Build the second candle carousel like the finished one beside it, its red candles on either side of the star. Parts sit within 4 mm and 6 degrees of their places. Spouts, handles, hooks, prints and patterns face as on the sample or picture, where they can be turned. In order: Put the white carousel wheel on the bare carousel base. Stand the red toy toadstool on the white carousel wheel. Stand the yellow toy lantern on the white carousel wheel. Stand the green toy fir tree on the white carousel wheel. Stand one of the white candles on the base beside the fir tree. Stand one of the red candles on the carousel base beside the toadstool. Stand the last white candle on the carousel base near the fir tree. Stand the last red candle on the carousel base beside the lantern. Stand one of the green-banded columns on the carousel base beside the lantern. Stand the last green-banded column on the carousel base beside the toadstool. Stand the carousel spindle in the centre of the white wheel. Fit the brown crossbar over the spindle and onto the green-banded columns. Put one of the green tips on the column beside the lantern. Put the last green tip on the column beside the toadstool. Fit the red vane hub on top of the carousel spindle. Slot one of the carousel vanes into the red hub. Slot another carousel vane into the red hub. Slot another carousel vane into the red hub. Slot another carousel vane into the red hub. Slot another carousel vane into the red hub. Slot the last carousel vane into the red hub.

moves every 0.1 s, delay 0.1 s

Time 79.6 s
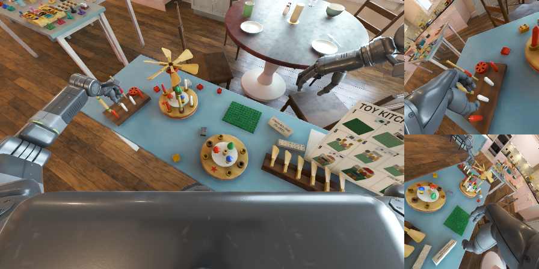C563 R594594340500600500409500541051t515514624i524579625m506580625r490540566l479539560e628574263 L389648374500600500523500403030t515475624i524431625m506431625r490460566l478461560e384588272 E500562

hold
L500500499
hold
hold
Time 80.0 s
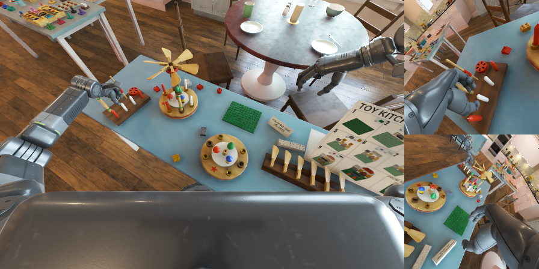C563 R594594340500600500409500541051t515514624i524579625m506580625r490540566l479539560e628574263 L389648374500600501523500403030t515475624i524431625m506431625r490460566l478461560e384588272 E500562

hold
L500509499
L499519499
L500525499
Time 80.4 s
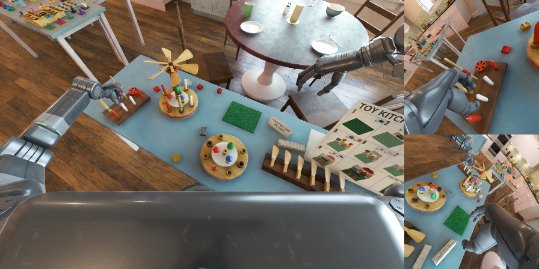C563 R594594340500600500409500541051t515514624i524579625m506580625r490540566l479539560e628574263 L389651374500600500523500403030t515475624i524431625m506431625r490460566l478461560e384589272 E500562

L500523499t500497500i499502500m500502500
L500515499500500500500t500495500i499504500m500504500
L500507499t500495500m500504500
Lt500495500i500504500m500504500
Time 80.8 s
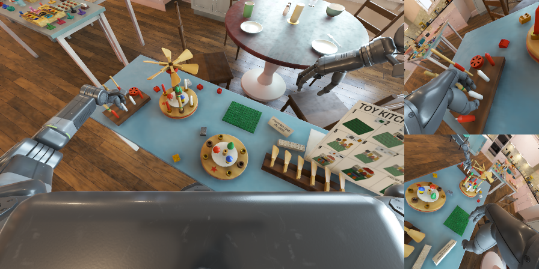C563 R594594340500600500409500541051t515514624i524579625m506580625r490540566l479539560e628574263 L389659373500600500523500403023t515472624i523434625m506434625r490460566l478461560e387592273 E500562

Lt500496500i500504500m500504500
Lt500495500m500504500
Lt500495500i500504500m500505500
Lt500495500i500504500m500505500
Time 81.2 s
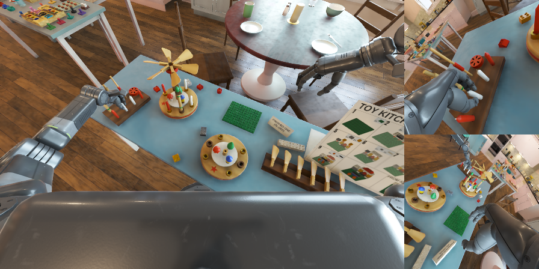C563 R594594340500600500409500541051t515514624i524579625m506580625r490540566l479539560e628574263 L389660373500600500523500403013t515466625i523438625m506439625r490460566l478461560e388593273 E500562

Lt500495500i500504500m500505500
Lt500500499i500504500m500502500
Lt500494498i500501499m500502499
L500497500t501488496i499503499m500504498r500500498l501499498e498496502
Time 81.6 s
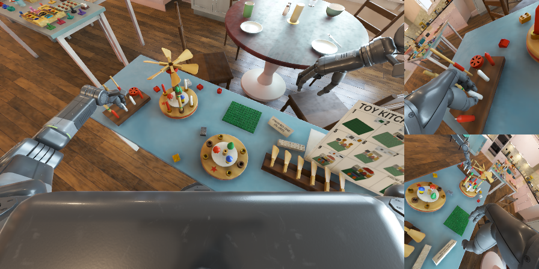C563 R594594340500600500409500541051t515514624i524579625m506580625r490540566l479539560e628574263 L389660373500600500523500403009t515465625i524441626m506442626r490460566l478461560e388593273 E500562

L500487500t502484495i499505498m500506497r500500497
L500473499500501500500r500500497l501499497
L501459498500504500500i499507497m499507496r500500497
L503448497500508500500r500500497l500500498
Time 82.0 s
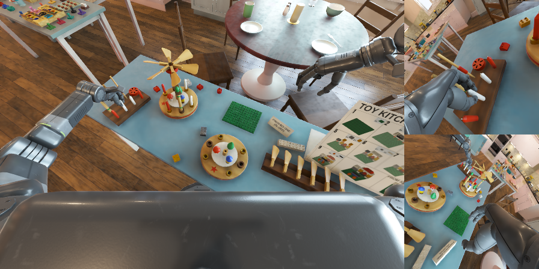C563 R594594340500600500409500541051t515514624i524579625m506580625r490540566l479539560e628574263 L389653373500600500522500402006t515462624i524441625m507442625r490460563l479460557e385590273 E500562

L508442496500510500500m499507497r500500497l500500498
L513442494499511499500
L519444492500511499500r500499497l500499498
L524447490500511500500
